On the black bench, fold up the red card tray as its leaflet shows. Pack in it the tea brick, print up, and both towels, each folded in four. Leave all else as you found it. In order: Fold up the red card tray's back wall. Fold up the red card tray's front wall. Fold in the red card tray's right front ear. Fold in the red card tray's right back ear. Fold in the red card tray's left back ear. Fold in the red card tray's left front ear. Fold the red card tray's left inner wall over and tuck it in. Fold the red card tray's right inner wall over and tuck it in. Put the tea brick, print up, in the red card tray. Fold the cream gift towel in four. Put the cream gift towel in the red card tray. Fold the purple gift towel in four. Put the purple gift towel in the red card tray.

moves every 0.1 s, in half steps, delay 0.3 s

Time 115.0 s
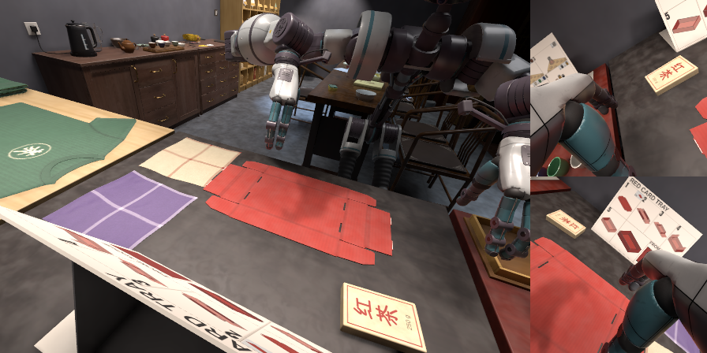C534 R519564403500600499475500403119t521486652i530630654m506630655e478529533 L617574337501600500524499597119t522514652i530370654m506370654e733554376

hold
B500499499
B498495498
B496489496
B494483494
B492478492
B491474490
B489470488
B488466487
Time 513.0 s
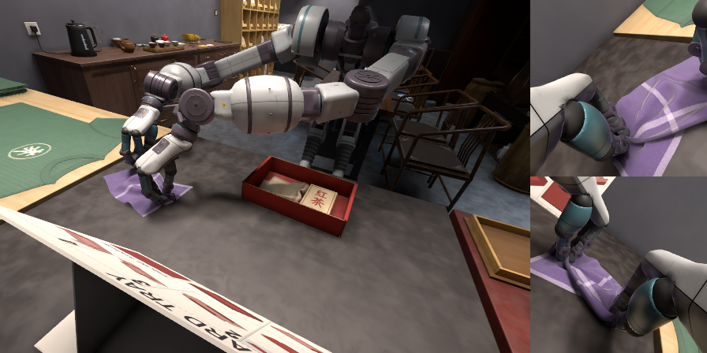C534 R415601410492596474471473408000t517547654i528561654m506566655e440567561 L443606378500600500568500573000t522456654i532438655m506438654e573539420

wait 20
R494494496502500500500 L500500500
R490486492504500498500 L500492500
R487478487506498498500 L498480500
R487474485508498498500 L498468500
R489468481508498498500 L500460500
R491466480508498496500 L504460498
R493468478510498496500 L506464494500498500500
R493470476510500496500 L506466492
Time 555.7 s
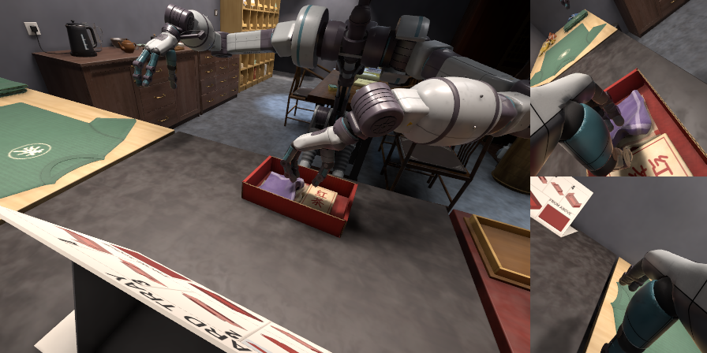C534 R414557470490597477464475410119t522486652i530629654m506630655e448539616 L539592387506600497589493455038t521471653i530413654m506413654e666530396

L500522500
L500518500500500498500
L502514500500500498500
L502508500
hold
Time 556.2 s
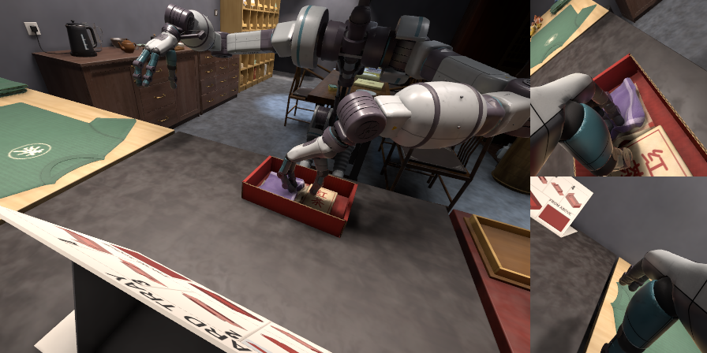C534 R414557470490597476464474410119t522486652i530629654m506630655e448539616 L539598387511599494589487456038t521471653i530413654m506413654e664531395

hold
hold
L500490500t500504500i500495500m500496500
L500480498500500502500t500508500i500492500m500492500
L502464498502500504500t500511500i500489500m500489500
L504458498502500506500t500511500i500489500m500489500e514482501
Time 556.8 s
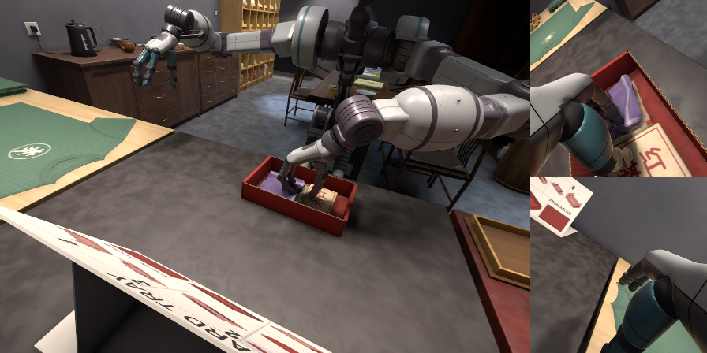C534 R414557470490597476464474410119t522486652i530629654m506630655e448539616 L539600387512599494589487456038t521471653i530413654m506413654e664531395

L506450496504500506500t500511500i500489500m500489500
L508450496504500506500t500511500i500489500m500489500
L512450497504494508500t500511500i500489500m500489500
L518450499504488510500t500511500i500489500m500489500
L534448502503480512500t500511500i500490500m500489500e561482513
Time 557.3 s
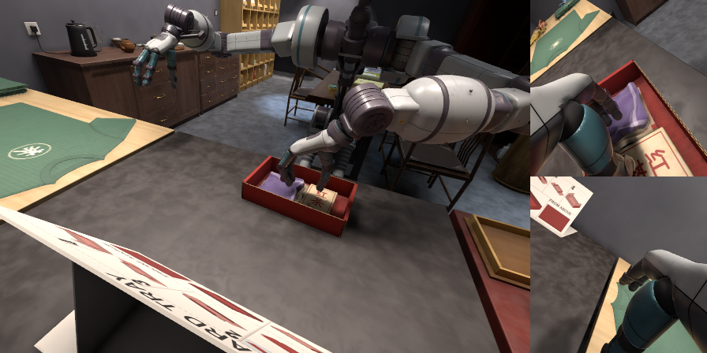C534 R414557470490597476464474410119t522486652i530629654m506630655e448539616 L540590387508600496589491455070t521487653i530396655m506396654e668527396

L550446504505476512500t500512500i500490500m500489500e583480520
L568444507505474514500t500511500i500491500m500490500e605484531
L580446510505474514500t500511499i500491499m500490500e614488540
L588450512505472514500i500493499m500493500e622488550
L589456514505472514500e617488556
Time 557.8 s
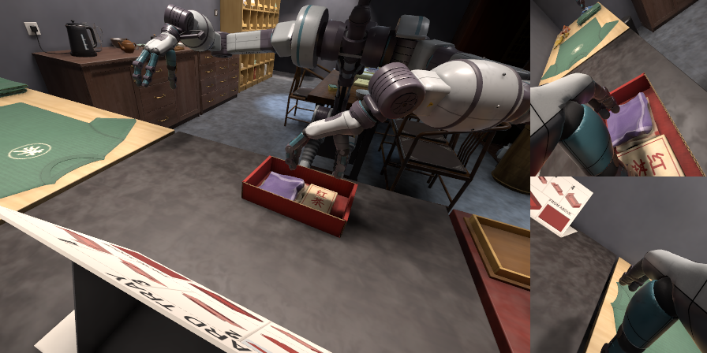C534 R414557470490597476464474410119t522486652i530629654m506630655e448539616 L547577387499600499595501469106t521505653i530379655m506379654e685524400

L587460514503474514500e613490562
L583468514503476512500e603492563
L579472514502476510500e593490565
L577474514500478510500e589488568
L577474516500478510500
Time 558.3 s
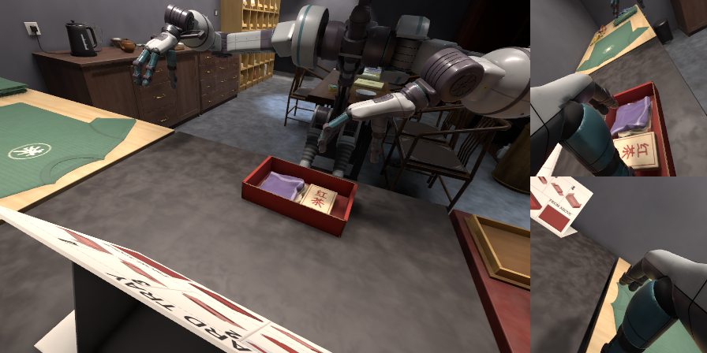C534 R414557470490597476464474410119t522486652i530629654m506630655e448539616 L569565391486599500599514492119t521514652i530370653m506370654e713521414

L579476516500478508500
L581478518500478508500
L581478518500480508500
L581482518500480508500
L583484520500478508500
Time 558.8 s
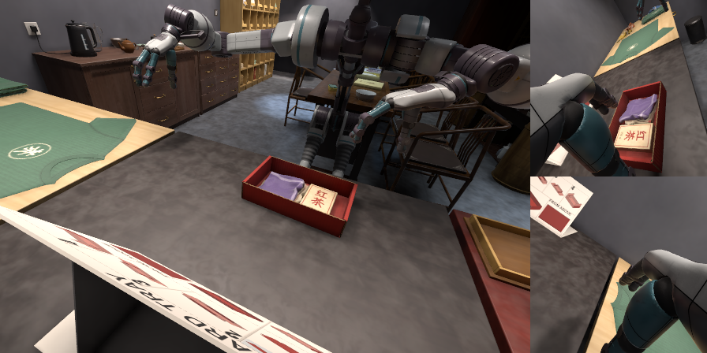C534 R414557470490597476464474410119t522486652i530629654m506630655e448539616 L588559394478598496597522512119t521514652i530370653m506370654e735518433

L585486520500478508500
L585488522500478508500
L579490520500480508500
L571494517498482508500e545492602
L557498513500486506500e534500584
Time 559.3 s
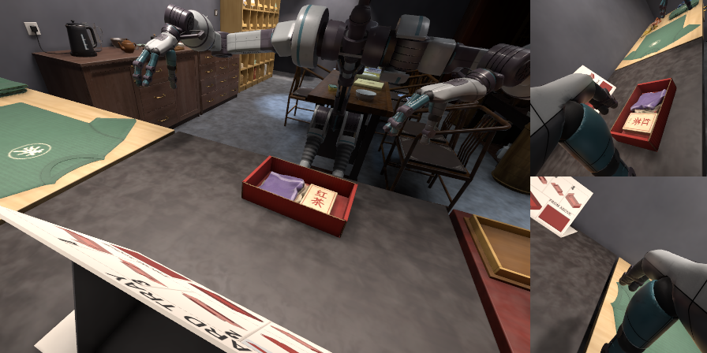C534 R414557470490597476464474410119t522486652i530629654m506630655e448539616 L611554399472595489590530531119t521514652i530370653m506370654e753515459

L542500510500490504500e521502561
L522500505e510494533
Le504496510
hold
hold
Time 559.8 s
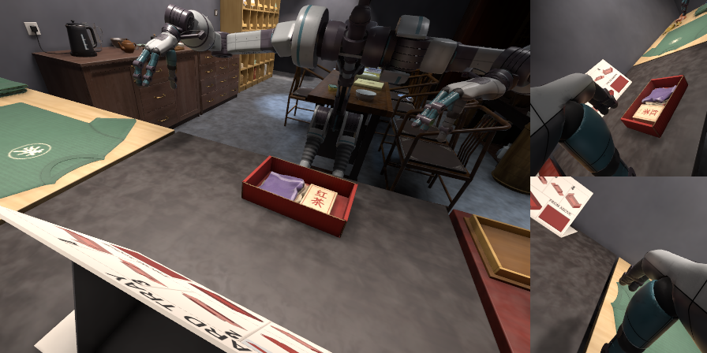C534 R414557470490597476464474410119t522486652i530629654m506630655e448539616 L623553402469594485585535540119t521514652i530370653m506370654e760513478

hold
hold
hold
hold
hold
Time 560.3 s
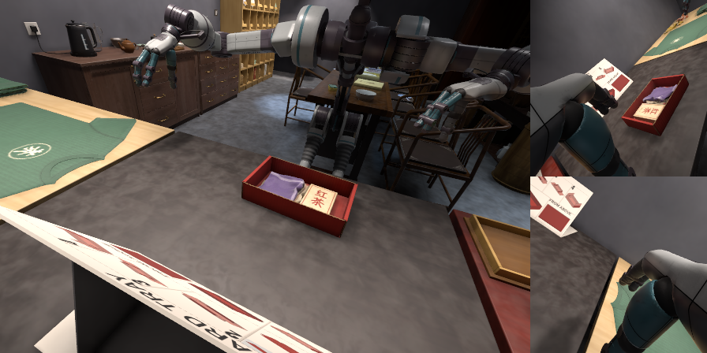C534 R414557470490597476464474410119t522486652i530629654m506630655e448539616 L624553403469594485585534540119t521514652i530370653m506370654e760513478

hold
hold
hold
hold
hold
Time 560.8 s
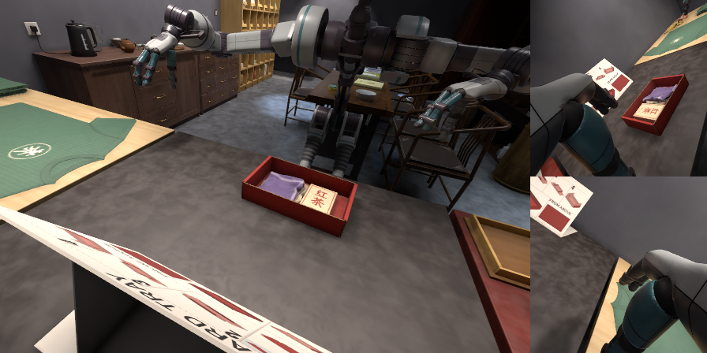C534 R414557470490597476464474410119t522486652i530629654m506630655e448539616 L624553403469594485585534540119t521514652i530370653m506370654e760513478

done
